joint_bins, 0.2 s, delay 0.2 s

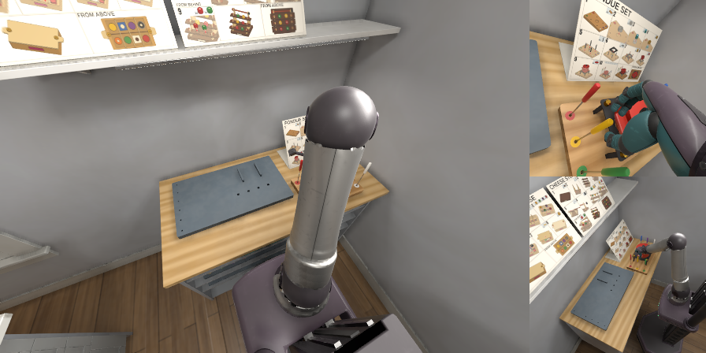R joints 30 25 -9 115 6 -1 -1, 458 -310 221, 6 -7 -100, 73 -68 9, 34, tips 15 23 124, 24 71 125, 6 72 125, -10 40 65, -21 39 59. Torso joints 809. Base. Camera 13 122 832, 60 -26 -76, -39 -92 0

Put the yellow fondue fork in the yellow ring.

128 128 128 128 128 128 128 92 128 128 128 128 128 128 128 128 128 128 128 128 128 128 128 128 128 128 128
